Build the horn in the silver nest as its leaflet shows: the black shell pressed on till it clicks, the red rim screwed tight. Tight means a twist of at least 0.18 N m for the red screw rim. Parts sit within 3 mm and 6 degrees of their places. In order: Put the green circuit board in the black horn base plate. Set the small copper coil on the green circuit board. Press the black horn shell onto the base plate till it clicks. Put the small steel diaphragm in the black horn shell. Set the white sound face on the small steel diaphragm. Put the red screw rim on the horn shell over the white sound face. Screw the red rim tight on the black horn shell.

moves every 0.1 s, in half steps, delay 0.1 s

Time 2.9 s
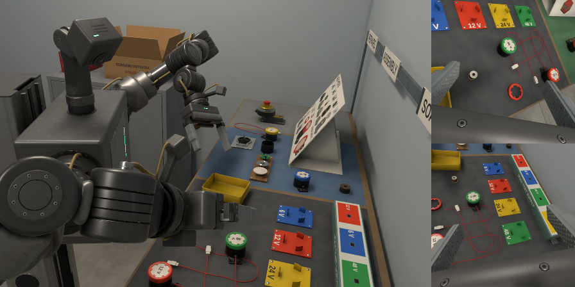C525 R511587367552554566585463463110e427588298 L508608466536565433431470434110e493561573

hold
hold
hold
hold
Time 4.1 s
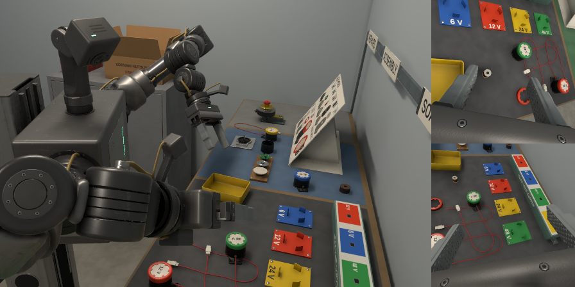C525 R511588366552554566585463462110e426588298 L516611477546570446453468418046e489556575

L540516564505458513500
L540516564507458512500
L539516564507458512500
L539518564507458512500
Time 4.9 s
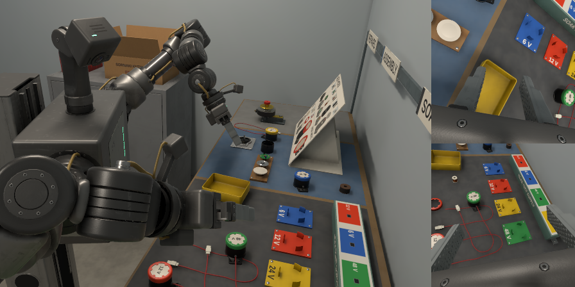C525 R511588366552554566585463462110e426588298 L530618500554582478505471404046e485550574

L535516561506458510500e493472481
L536516563507460512500e494472479
L534516564507460512500e493470477
L534518564505458513500e499476475
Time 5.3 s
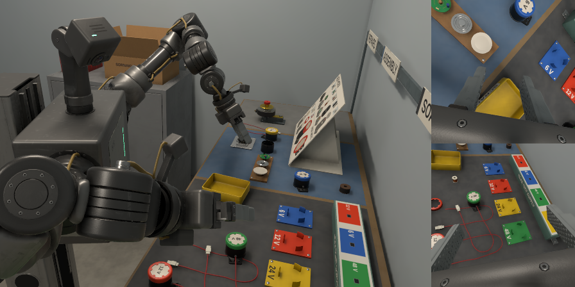C525 R511588366552554566585463462110e426588298 L537621512550586496532477408046e484546571

L533516562507458512500e504480473
L534516564507458512500e507480469
L533516562507460512500e512488470
L533516562507460512500e517498474
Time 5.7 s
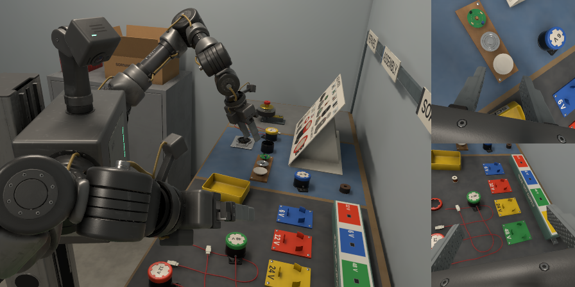C525 R511588366552554566585463462110e426588298 L543624524542590512558484420046e485542565

L532516563507458512500e525508475
L532516563507458512500e523502467
L531516561507458512500e521496461
L530518559506460510500e526504462
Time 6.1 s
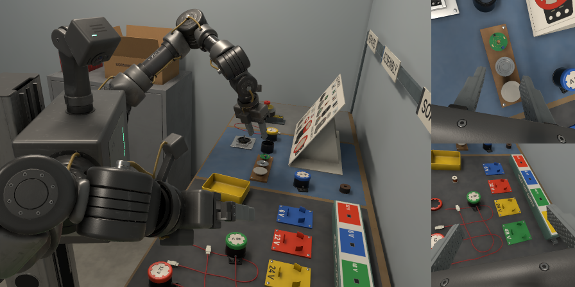C525 R511588366552554566585463462110e426588298 L549627536529592526578493438046e490543559

L529532555506462510500e536522471
L524552549504468509500e541538479
L517560532503480507500
L509554516501490502500
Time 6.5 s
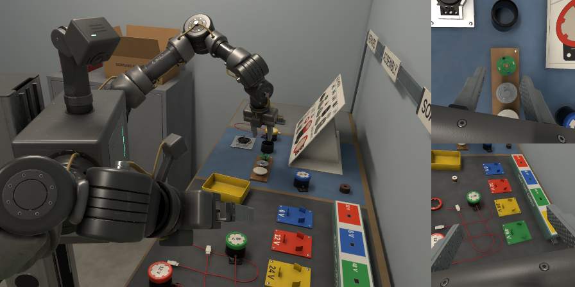C525 R511588366552554566585463462110e426588298 L554637545516593533590500457046e496548555

L501530504
L497512499
hold
hold
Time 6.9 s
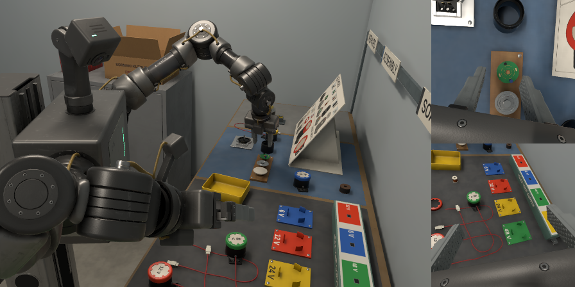C525 R511588366552554566585463462110e426588298 L554639545516593533590500457046e498551555

hold
L506508498498494501500
L509518496497486503500
L514530497493480505500
L516536498493478503500
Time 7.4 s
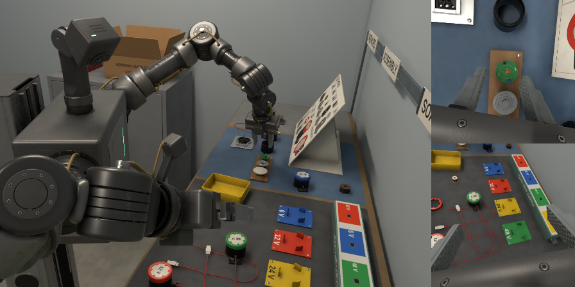C525 R511587366552554566585463462110e426588298 L555642545513594533593500462046e501553553

L514542503494484502500
L507544508496492501500
L504538511
L502528510500498500496
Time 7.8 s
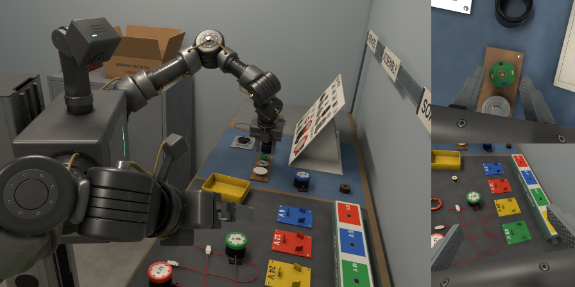C525 R511588366552554566585463462110e426588298 L557650546509595530596501471046e504560554

L502516506
L501508502500500500496
hold
L501500502499500498496
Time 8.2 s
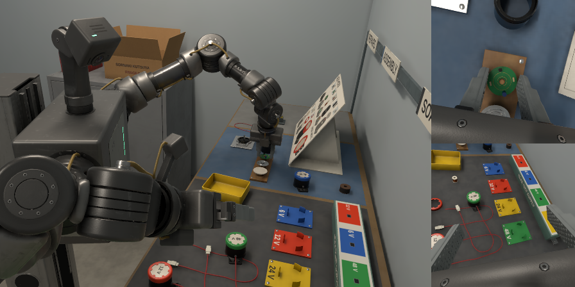C525 R511588366552554566585463462110e426588298 L558652546508595531596501471038e505561554

hold
L500500500500500500496
hold
hold
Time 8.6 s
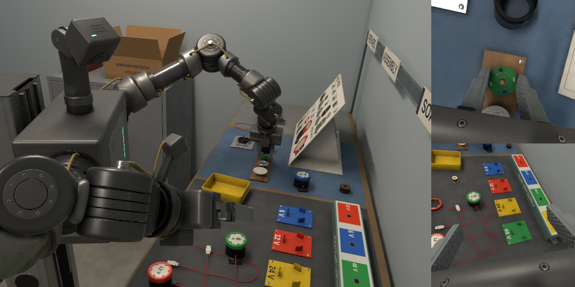C525 R511588366552554566585463462110e426588298 L558652546509595530596500471035e505561554

hold
L499476503
L497452508500502500500
L485438534500508500500
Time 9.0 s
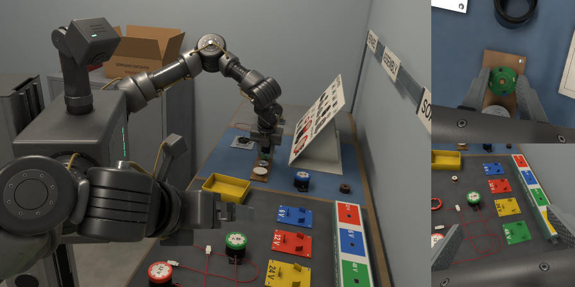C525 R511588366552554566585463462110e426588298 L558650547509595531596500471035e503559554

L471444561500514500500e448456553
L459464592500520500500e435466580
L452486607500522500500e429482593
L449500615500524500500e424498601
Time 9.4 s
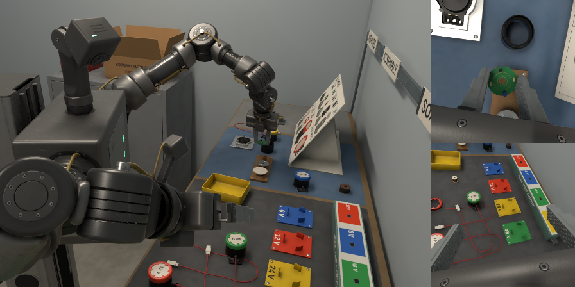C525 R511588366552554566585463462110e426588298 L552641559512595530592500462035e492553568

L452502612500524500500e423508598
L454506607500524500500e423528599
L457512597500522500500e430536588
L469524568500516500500
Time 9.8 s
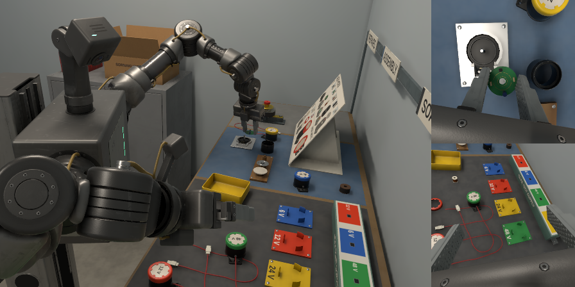C525 R511588366552554566585463462110e426588298 L543642580517595527585500448035e478557586

L484534536
L496526510
L500512500503500501500
hold
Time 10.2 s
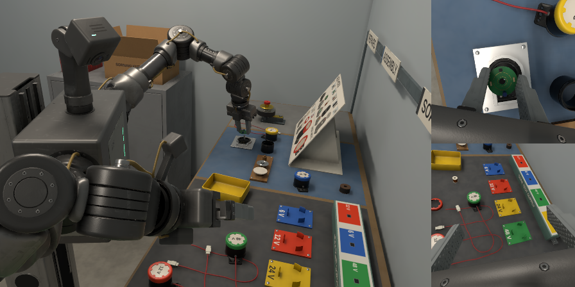C525 R511588366552554566585463462110e426588298 L540647587518595526582500443035e475560590

hold
hold
L504506500500502500500
L509510501e503516507
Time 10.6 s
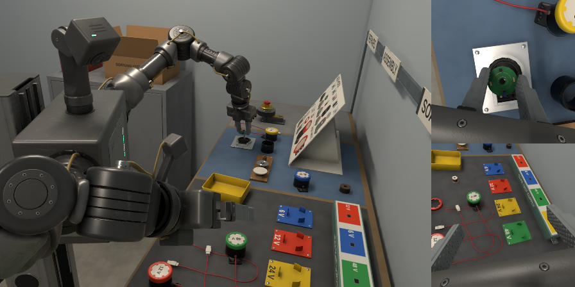C525 R511587366552554566585463462110e426588298 L540647587518595527582501443035e476560590

L509520501500502500500e506528510
L504526500
L500528500
L500522500499502498500
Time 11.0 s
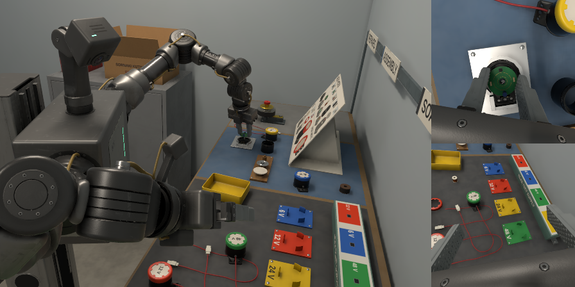C525 R511587366552554566585463462110e427588298 L541651587518595527582501442035e477565591

L500514500
hold
hold
hold
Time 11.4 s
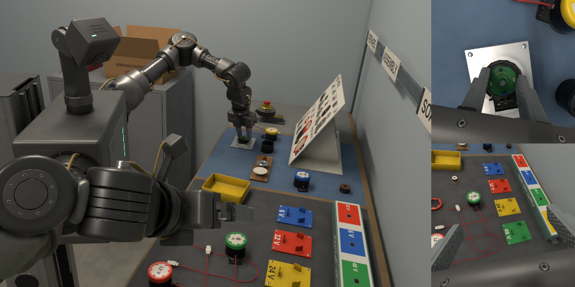C525 R511588366552554566585463462110e427588298 L541653587519595526581500441035e477566592

L500500500500500500510
L500500500500500500509
hold
hold
hold
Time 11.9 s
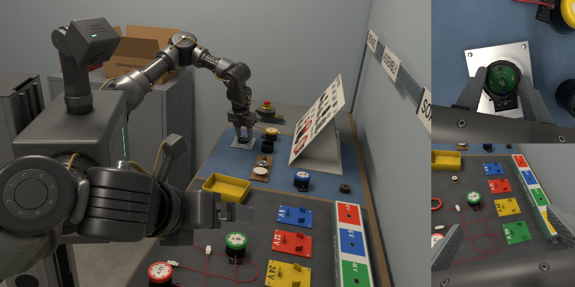C525 R511588366552554566585463462110e427588298 L541653587519595526581500441044e477566592

hold
L500486500
L500464500
L498442484500504500500
L491430456500514500500
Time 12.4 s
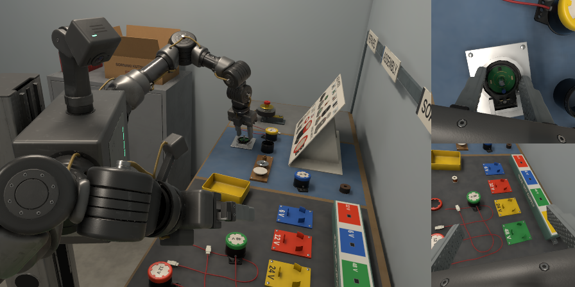C525 R511588366552554566585463462110e427588298 L541649587519595526581500441044e476563592

L486440422500526500496
L484464396500536500500
L481490383500540500500e511472474
L481500376500544500496
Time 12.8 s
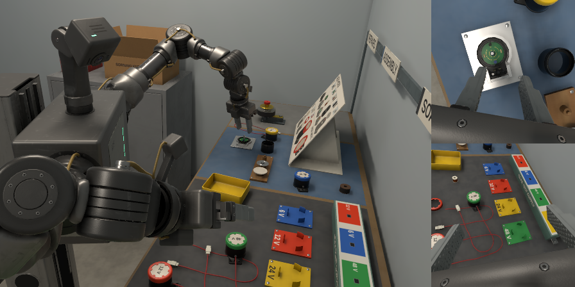C525 R511588366552554566585463462110e427588298 L539640572523595522569500428040e475557588

L479502377500544500500
L480500374499544498496
L480500374499542498500e532478455
L479500373497542499496e533474448
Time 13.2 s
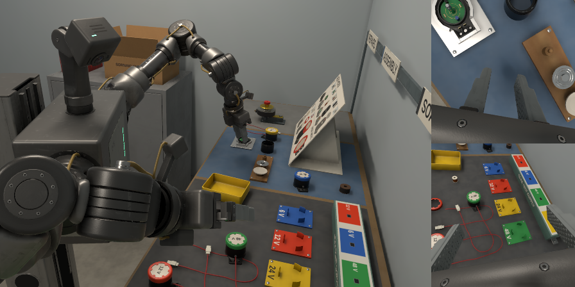C525 R511588366552554566585463462110e427588298 L535640548530594515546500411032e480553581

L477500373500544500500
L478500375500544500500
L478502375500544500500
L478500375497542499500e536482429
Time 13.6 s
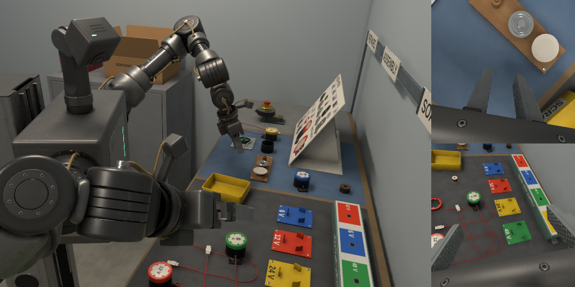C525 R511588366552554566585463462110e426588298 L530640521534594506516500401028e488548569

L477500373497542499500e536482423
L477498373499542498500e535484419
L477500373500544500500e536490417
L478500375500544500500e531492416
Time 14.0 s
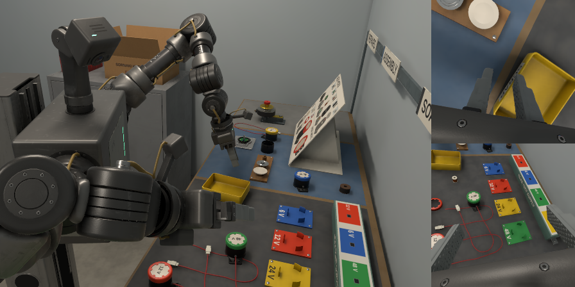C525 R511588366552554566585463462110e427588298 L526640497535594496488500401028e495545553

L478500375500544500500e529494415
L476500374497544499500e526498414
L476498376497542499500e522500416
L477500382499540498500e519502417
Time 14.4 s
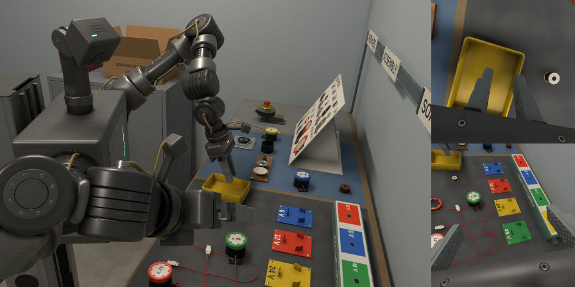C525 R511588366552554566585463462110e426588298 L522640473532594486460500408028e500544537

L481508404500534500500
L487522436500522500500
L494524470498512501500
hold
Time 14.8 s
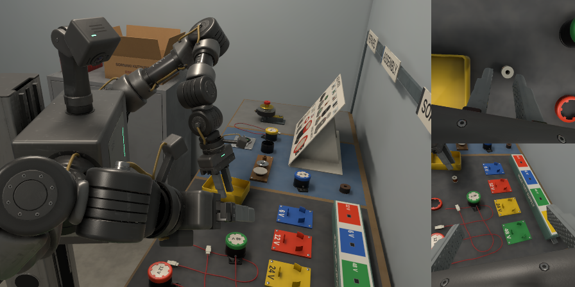C525 R511588366552554566585463462110e426588298 L519642460530594481446500416028e503547526

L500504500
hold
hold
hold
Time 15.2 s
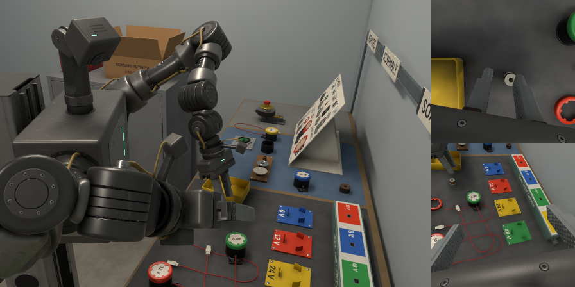C525 R511588366552554566585463462110e426588298 L519643459529593480445500417028e504548526

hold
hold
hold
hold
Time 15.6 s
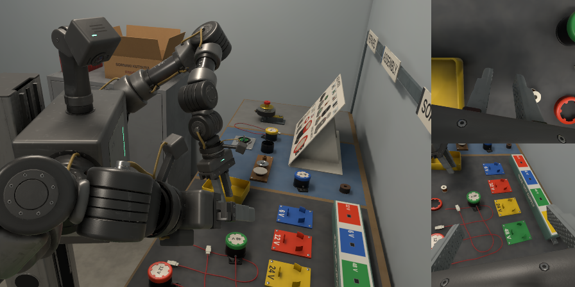C525 R511588366552554566585463462110e426588298 L519643459529593480445500417028e504548526

L477500490
L453500480
L426500467502500499500
L413500461e476470423
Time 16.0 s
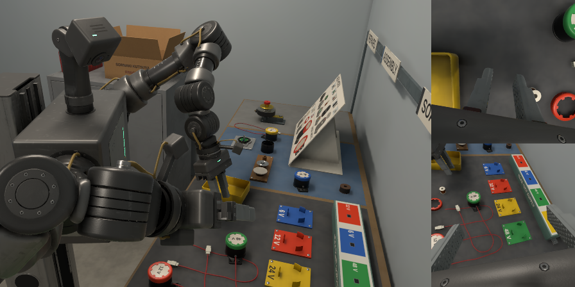C525 R511588366552554566585463462110e426588298 L512643456530593480445500416028e502546520

L421500465e475472426
L440500474501500502500e478480446
L469500487
L488502496
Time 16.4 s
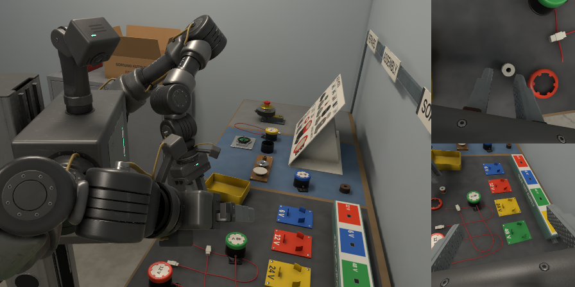C525 R511588366552554566585463462110e426588298 L500643451530594481445500416028e498542509

hold
hold
hold
L505518496
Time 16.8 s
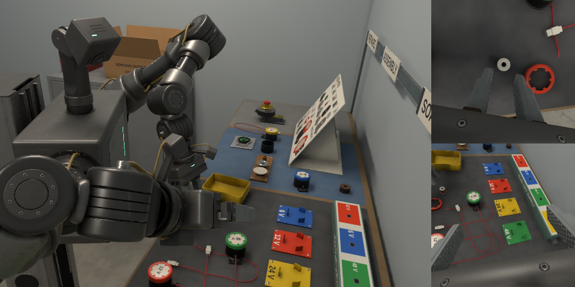C525 R511588366552554566585463462110e426588298 L499643450529594481445500416028e498542509

L512536491
L515550490
L515548490
L512538493
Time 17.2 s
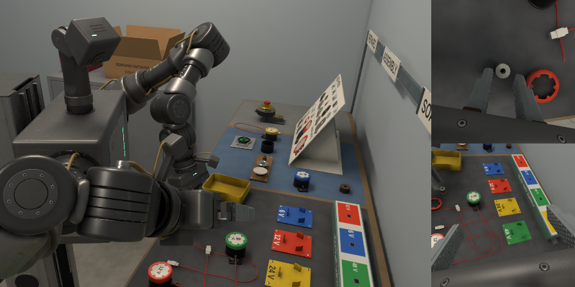C525 R511588366552554566585463462110e426588298 L502651449529594481445500416028e503548505

L507526495500500500496
L506514498
hold
L502502499499500498496
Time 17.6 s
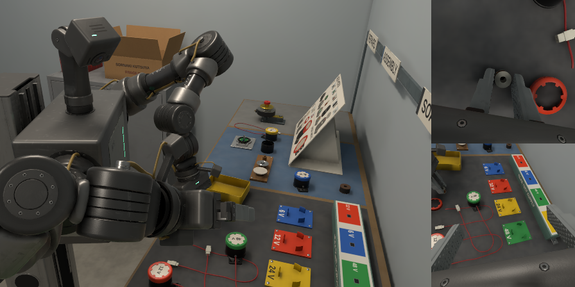C525 R511588366552554566585463462110e426588298 L503655448529594481445500416024e505552504

hold
L498500501500500500496
hold
hold
hold
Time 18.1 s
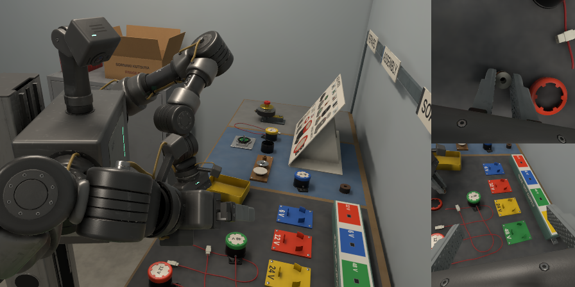C525 R511588366552554566585463462110e426588298 L503655448529594481445500416020e504552504

L500476500
L501452504
L505420513500498500500
L509412529500494500500e462436561
L523430562500486500500e468448582
